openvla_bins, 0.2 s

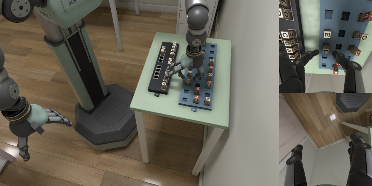R -286 134 634, 7 58 81, 59 -68 44, 126, tips 0 -75 145, 23 74 147, 0 74 147, -23 74 147. L 229 -75 964, 7 59 81, 96 18 -21, 36, tips 0 28 145, 23 -103 129, 0 -25 146, -23 -101 130. Base. Camera 803, -7 -59 -81

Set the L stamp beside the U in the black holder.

128 128 128 128 128 128 255 128 128 128 128 128 128 128 128 128 128 128 128 129 131 133 128 128 128 32 128 123 128 128 128 128 128 133 128 128 128 128 128 128 128
